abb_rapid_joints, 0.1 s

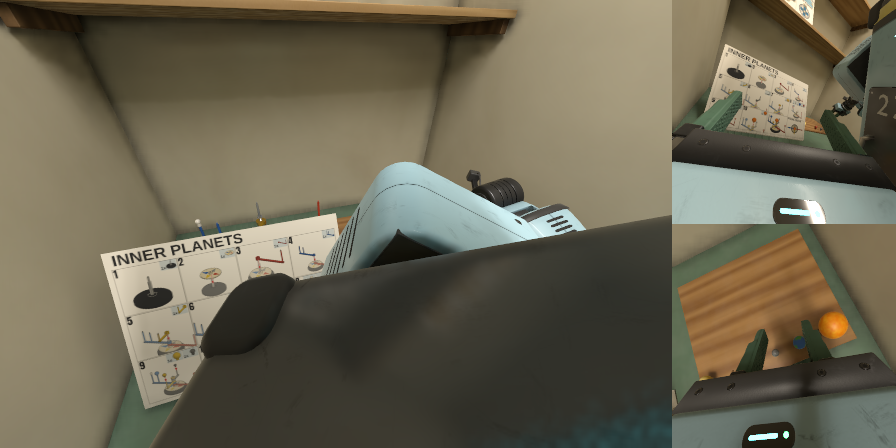R joints -42 2 94 121 -119 66 14, -90 -695 143, 17 -63 -76, -96 -27 2, 48. L joints 3 -2 -11 131 -85 70 -64, 289 -1 181, 15 -94 29, -98 -10 17, 110. Torso joints 428. Base. Head -80 37. Camera 118 -86 552, 14 -79 -59, -98 -18 0
T_ROB_R: MoveAbsJ [-41.7,1.6,93.5,121.3,-119.3,66.5,14.0], vmax, fine, tool0;
T_ROB_R: g_MoveTo 47.9;
T_ROB_L: MoveAbsJ [2.6,-2.2,-10.6,131.4,-85.1,69.6,-63.7], vmax, fine, tool0;
T_ROB_L: g_MoveTo 110.0;
Set_torso [427.8];
Set_base [0.0,0.0,0.0];
Set_head [-79.6,36.5];

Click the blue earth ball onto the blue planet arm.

T_ROB_R: MoveAbsJ [-38.2,-1.2,89.4,118.2,-124.0,62.2,11.4], vmax, fine, tool0;
